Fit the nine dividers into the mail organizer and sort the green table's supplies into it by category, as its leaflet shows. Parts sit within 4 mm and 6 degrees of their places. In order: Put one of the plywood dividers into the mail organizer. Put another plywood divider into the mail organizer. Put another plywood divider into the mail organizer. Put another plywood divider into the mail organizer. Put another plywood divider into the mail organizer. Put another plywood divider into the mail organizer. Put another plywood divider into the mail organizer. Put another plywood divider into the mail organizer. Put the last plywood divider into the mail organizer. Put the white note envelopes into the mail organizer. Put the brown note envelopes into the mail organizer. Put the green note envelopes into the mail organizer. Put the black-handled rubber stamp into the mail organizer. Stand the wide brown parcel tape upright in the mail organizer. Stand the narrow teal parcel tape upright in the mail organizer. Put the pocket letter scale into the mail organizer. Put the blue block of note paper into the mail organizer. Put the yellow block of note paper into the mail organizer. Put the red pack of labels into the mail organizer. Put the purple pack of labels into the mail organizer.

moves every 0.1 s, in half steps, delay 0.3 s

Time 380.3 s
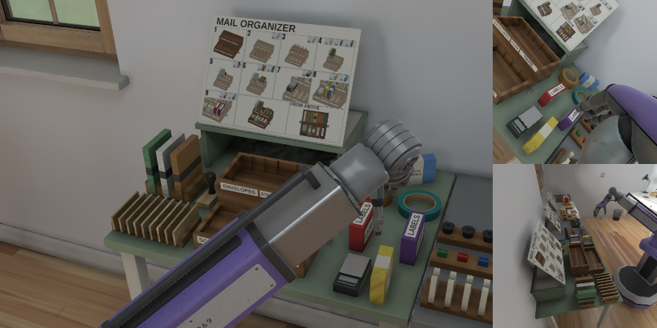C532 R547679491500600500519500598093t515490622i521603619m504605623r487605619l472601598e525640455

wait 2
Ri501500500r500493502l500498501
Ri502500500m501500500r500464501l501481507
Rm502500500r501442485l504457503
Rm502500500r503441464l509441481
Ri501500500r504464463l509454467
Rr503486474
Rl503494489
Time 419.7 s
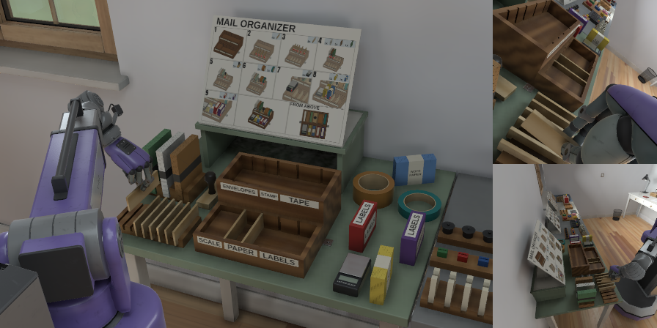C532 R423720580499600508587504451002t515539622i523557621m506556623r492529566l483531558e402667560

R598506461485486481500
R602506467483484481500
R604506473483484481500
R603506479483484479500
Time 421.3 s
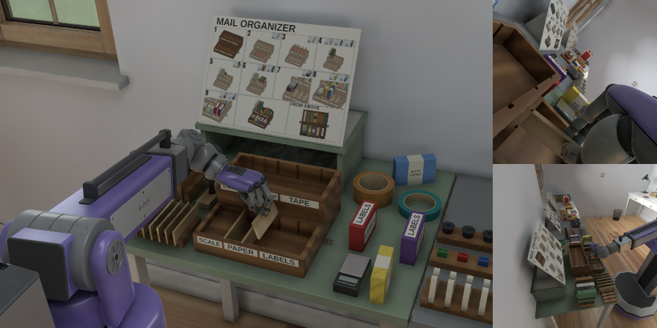C532 R493729560531592477588463471002t515539622i523556621m506556623r492530566l483531558e446687553

hold
R500500498500502500500
R500502498502506498500
R502506500502506496500
R502510500
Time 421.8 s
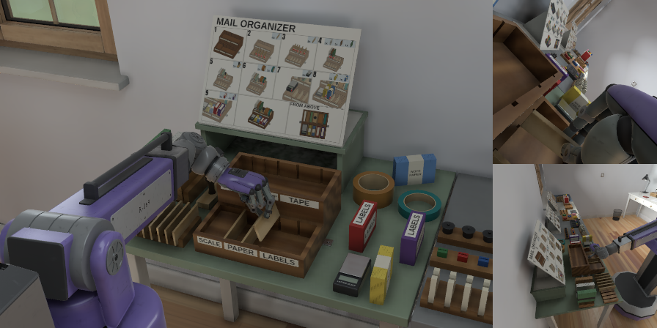C532 R494730560531592477588463471002t515539622i523556621m506556623r492530566l483531558e446687553

R500508500500498500500
R496504500500494500500
R498502500500494500500
R502502498500500500500
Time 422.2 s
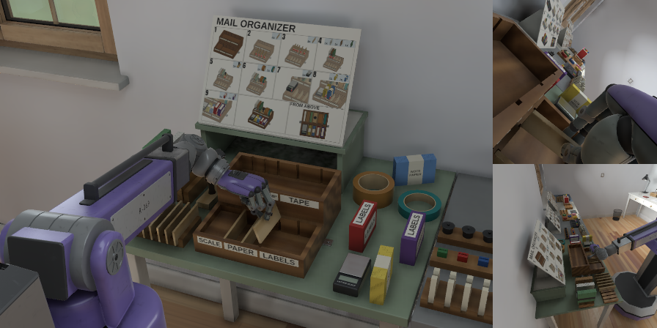C532 R494732561532592477587462469002t515539622i523556621m506556623r492530566l483531558e446689554

hold
hold
hold
R502500500502500500500
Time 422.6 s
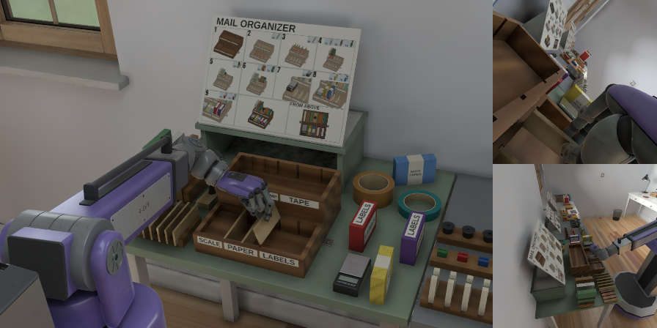C532 R493733561532592477587462470002t515539622i523556621m506555623r492530566l483531558e445690554

R502500500504502500500t500507498m500496499
R500502498506502498500
R500504496510500497500
R498504496510502497500
R498504498506508498500
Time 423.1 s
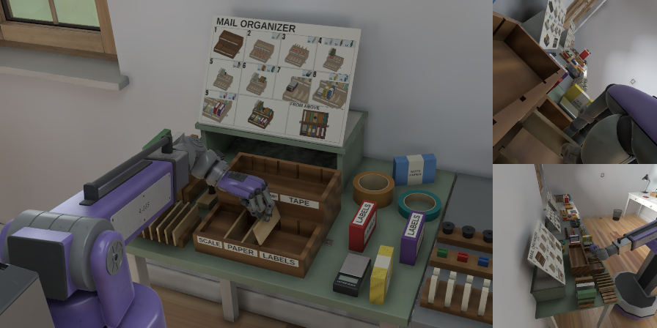C532 R493733561532592479587462468002t514538622i523556621m506555623r492530566l483531558e445690553

R498502500504508498500
R500502498504500498500
hold
hold
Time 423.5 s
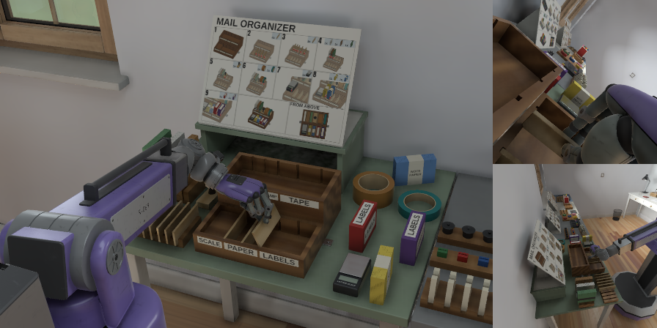C532 R493734561534593483585462463002t514538622i523556621m506555623r492530566l483531558e445691553

hold
R504500496504500508500
R508498494507500516500
R510498495509500521500
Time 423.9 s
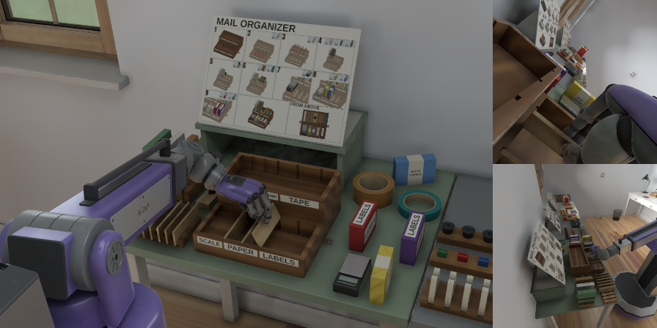C532 R493734560534593484585462464002t514538622i523556621m506555623r492530566l483531558e444691552

R510498495509500521500
R512498493511500525500
R517500491514500529500
R517504491514500531500
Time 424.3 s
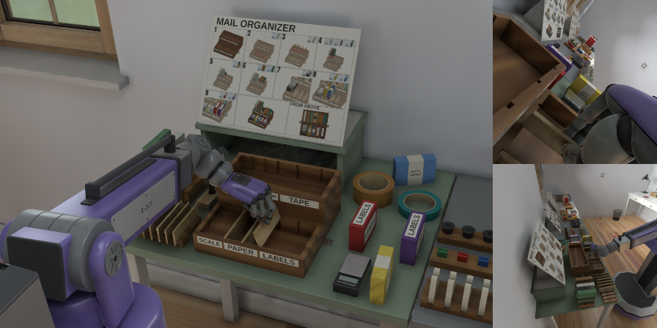C532 R494734560522597489589476462002t514538622i523556621m506555623r492530566l483531558e449685549

R515508491514500531500
R510514495509500519500t502508497m500496497
R504522496504500506500
R500528498
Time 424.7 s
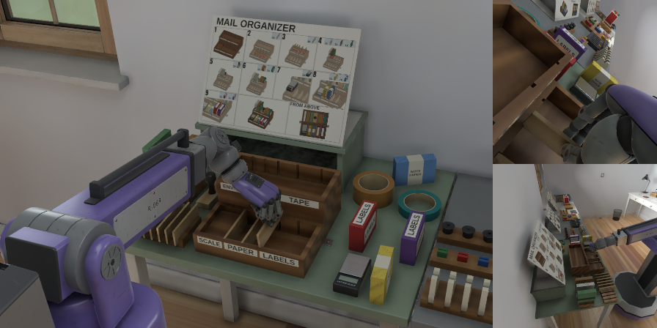C532 R496735559500600499592500461002t514538622i523556621m506555623r492530566l483531558e459680544

R500530498
R500526498
R500518500
R500510498
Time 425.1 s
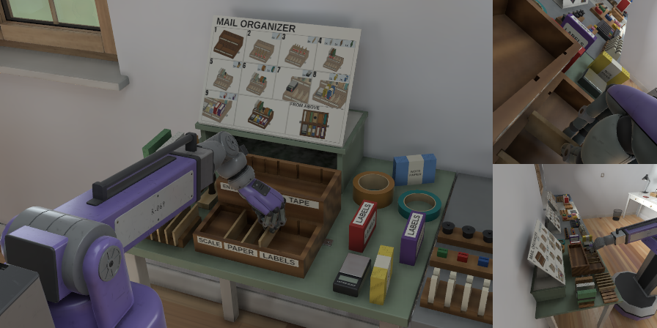C532 R497741559497600501592503461002t515539622i523556621m507556622r492530566l483531558e461684543

hold
hold
hold
Rt501504499i500498499m499498499r500500499l500500501
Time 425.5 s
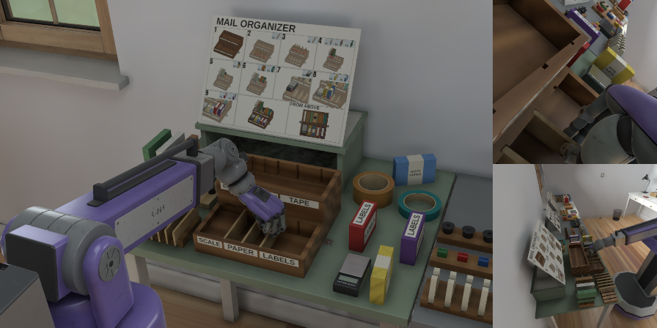C532 R497743559497600501592503461002t515539622i523556621m507556622r492530566l483531558e461686544

R500498500t500501500i500501500m499500500r500500501l499500500
Rt500499500m500501500r499500500l501500500
R502494498r500500499l501500500
R500480498t500499500i500501500m501501500r500500499
R496466500t500499500m500501500
R474454509t500499500i500502500m500502500r500500501l500500501
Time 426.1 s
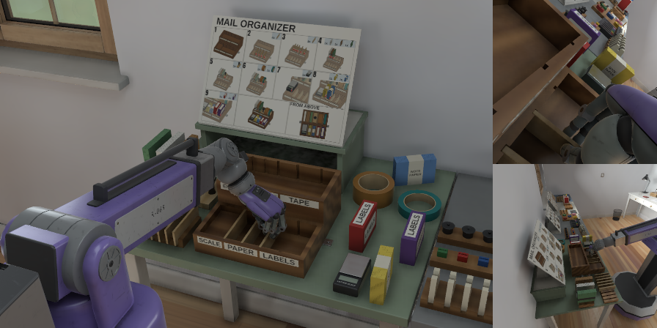C532 R497743559497600501592503461005t515537622i523557621m507557622r492529566l483531557e461686544

R447448517t500497500i500504501m500503500r500500503l500500502
R421454526i500504501r499501505l499500508
R406466533500502500500r499501506l499500506
R400476537r499502505l500500506
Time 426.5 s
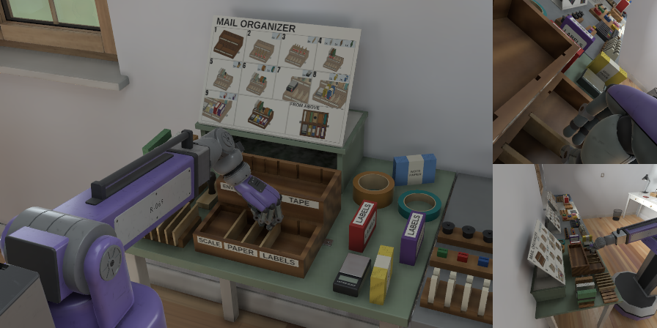C532 R491734561498600501592503461009t515536622i523560622m507559622r492529568l483531558e456678545

R396484539500502500500m499501500r500501503l500500505
R394488538500502498500i500499500r500501503
R396492539l500501502
R398496539498500500500r500500502l500501502
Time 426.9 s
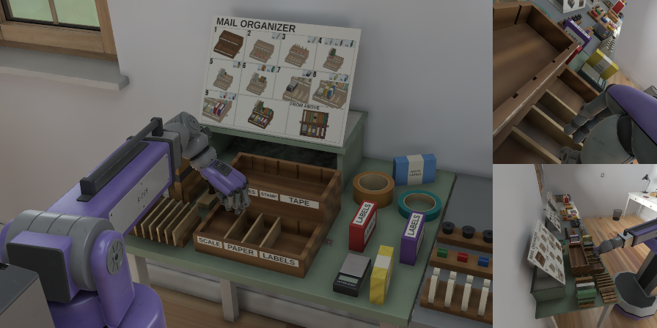C532 R470728568499600501591502459013t515534622i523562622m507561622r491531575l482531566e439674551

R396498541l500501502
R398502541500502500500l500501502
R398508541l500501502
R400514541
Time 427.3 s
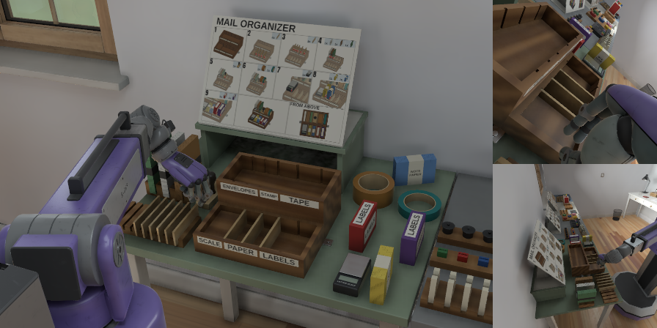C532 R448727576501600500591499459012t515534622i523561622m506561622r491532577l482531569e420674559

R404522539
R422530532
R443536523
R469534512
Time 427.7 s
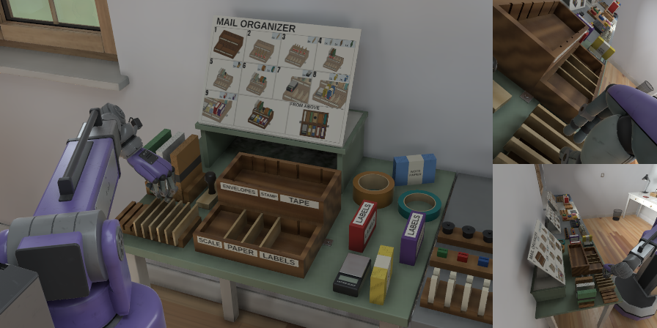C532 R427730585501600500591499458012t515534622i523561622m506561622r491532578l482532570e402677568

R488526505
R498514500
hold
hold
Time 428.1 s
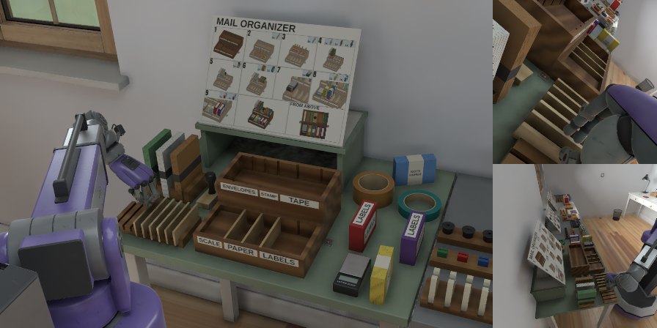C532 R419737589501600500591499458012t515534622i523561622m506561622r491532578l482532570e395682572

hold
R500508500
R498518500
R500522500
R500520500t500502500i500502501
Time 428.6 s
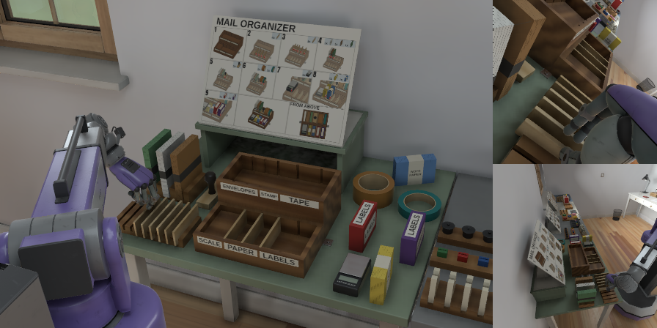C532 R418738589500600500591500458012t515534622i523561622m506561622r491532578l482532570e395684572

R502512498t500506500i500499500m500496500
R504504496i500498500
Rt500505500i500497500m500497501
R502500498t500501500i500498500
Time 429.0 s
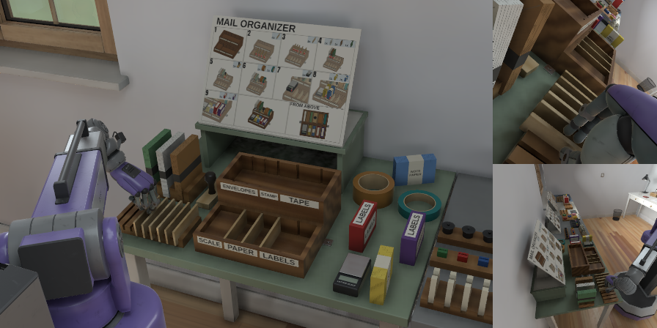C532 R418743589500600500591500458012t515535622i523562623m506560622r491532578l482532570e395687572

Rt500500499i500496499m500502500
Ri500496499
hold
Rt501503499i500502500m501500500
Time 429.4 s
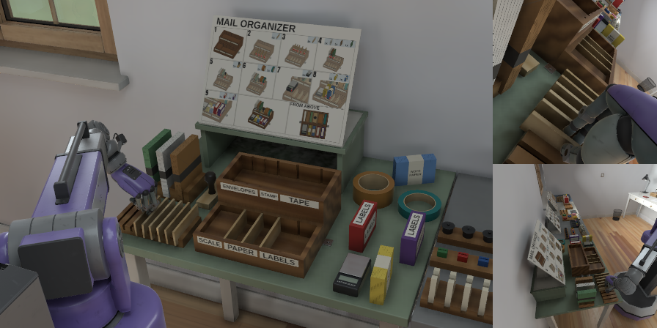C532 R419743589500600500591500458005t515538623i523559622m506557623r491532578l482532570e395687572

Rt501508498i500501500m500498500r500499498l501500499
Rt501512496i499497499m500496499r500499496l502499496
R502500498500498502500t501510496
Rm500495498r500499496l502499496
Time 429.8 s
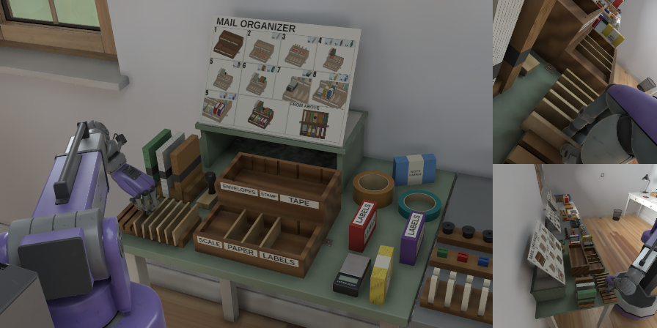C532 R418743589500600500591500458004t515538622i523558622m506557622r491532578l482532570e395687572

Rm500496498r500499496l501499496
Rr500499496l501499496
Rr500499496l501500496
R502496498t501508497r500499496l501500497
